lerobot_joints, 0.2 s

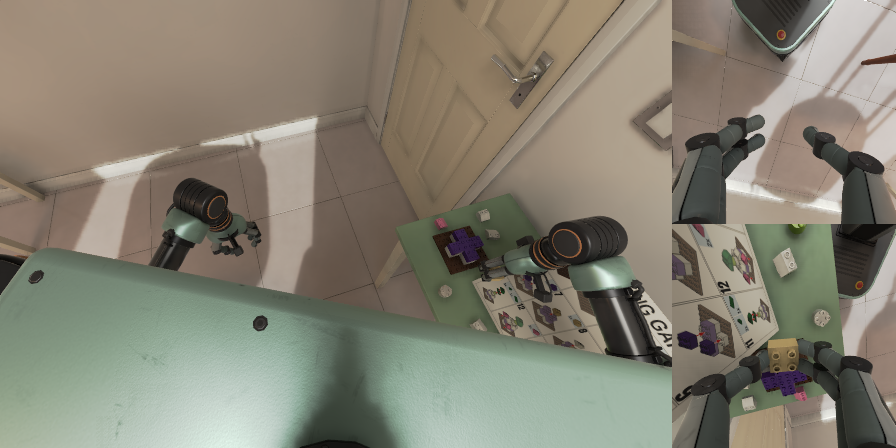R joints -13 41 123 43 -99 -83, 353 -337 877, 3 5 -100, -26 97 4, 25, tips 0 -22 145, 12 21 146, -12 21 146. L joints -18 25 125 25 -103 -34, 318 309 837, 0 0 -100, -67 74 0, 42, tips 0 30 146, 12 -29 147, -12 -28 146. Torso joints 761. Base. Camera 115 12 1501, 42 8 -90, 19 -98 0
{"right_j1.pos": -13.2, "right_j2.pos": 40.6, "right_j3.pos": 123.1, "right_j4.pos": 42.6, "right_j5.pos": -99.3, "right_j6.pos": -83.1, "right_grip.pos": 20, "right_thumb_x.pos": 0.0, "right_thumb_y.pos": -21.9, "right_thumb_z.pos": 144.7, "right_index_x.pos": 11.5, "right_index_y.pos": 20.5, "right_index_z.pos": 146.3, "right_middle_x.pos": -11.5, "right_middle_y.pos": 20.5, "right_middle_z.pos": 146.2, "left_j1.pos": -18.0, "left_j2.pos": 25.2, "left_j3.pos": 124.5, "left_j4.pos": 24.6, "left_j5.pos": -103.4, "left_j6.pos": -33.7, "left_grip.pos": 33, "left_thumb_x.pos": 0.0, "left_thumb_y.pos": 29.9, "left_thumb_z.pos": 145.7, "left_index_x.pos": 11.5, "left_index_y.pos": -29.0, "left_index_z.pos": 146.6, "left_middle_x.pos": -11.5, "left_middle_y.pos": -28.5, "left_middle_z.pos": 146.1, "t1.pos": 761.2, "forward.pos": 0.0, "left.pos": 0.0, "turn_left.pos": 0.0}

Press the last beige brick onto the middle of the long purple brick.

{"right_j1.pos": -13.5, "right_j2.pos": 41.0, "right_j3.pos": 123.3, "right_j4.pos": 43.0, "right_j5.pos": -98.9, "right_j6.pos": -82.8, "right_grip.pos": 8, "right_thumb_x.pos": 0.0, "right_thumb_y.pos": 3.5, "right_thumb_z.pos": 133.8, "right_index_x.pos": 11.5, "right_index_y.pos": -0.1, "right_index_z.pos": 138.5, "right_middle_x.pos": -11.5, "right_middle_y.pos": -0.1, "right_middle_z.pos": 138.5, "left_j1.pos": -18.2, "left_j2.pos": 25.3, "left_j3.pos": 124.8, "left_j4.pos": 24.5, "left_j5.pos": -103.3, "left_j6.pos": -33.6, "left_grip.pos": 33, "left_thumb_x.pos": 0.0, "left_thumb_y.pos": 29.3, "left_thumb_z.pos": 145.8, "left_index_x.pos": 11.5, "left_index_y.pos": -29.4, "left_index_z.pos": 146.6, "left_middle_x.pos": -11.5, "left_middle_y.pos": -28.6, "left_middle_z.pos": 146.0, "t1.pos": 761.2, "forward.pos": 31.3, "left.pos": 19.6, "turn_left.pos": 1.9}
